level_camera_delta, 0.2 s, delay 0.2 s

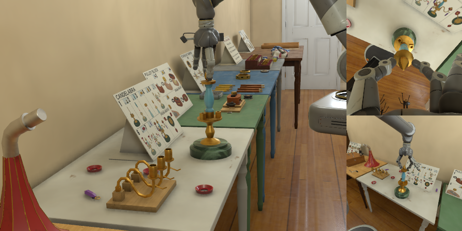R 122 248 1687, 0 100 0, -10 0 99, 38, tips 0 -32 176, 30 123 158, 0 29 178, -30 123 158. Base. Camera 1374, -1 24 97, 100 5 0

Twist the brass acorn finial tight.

R499500499500404500500t500500500i500502498m500500500r500502499 B500500500
